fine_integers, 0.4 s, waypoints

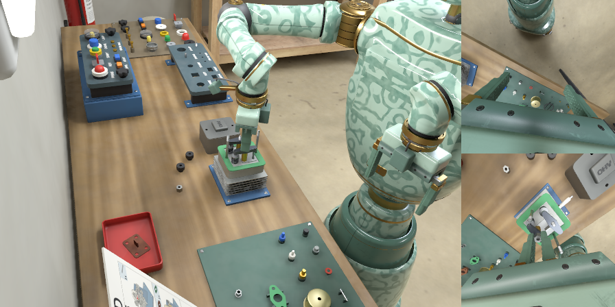R 457 -181 144, -1 -1 -100, -72 -69 1, 13. L 339 137 198, 0 -1 -100, 0 100 -1, 110. Base. Camera 958 368 740, -49 -59 -65, -80 59 6
45698,-18110,14418,28824,-12226,-145,1303,33915,13750,19831,-12,31400,-124,11000,0,0,0

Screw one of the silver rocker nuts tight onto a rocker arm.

45822,-18080,14374,20977,-23239,119,48,33959,13759,19813,-12,31405,-122,11000,9,-1,-1
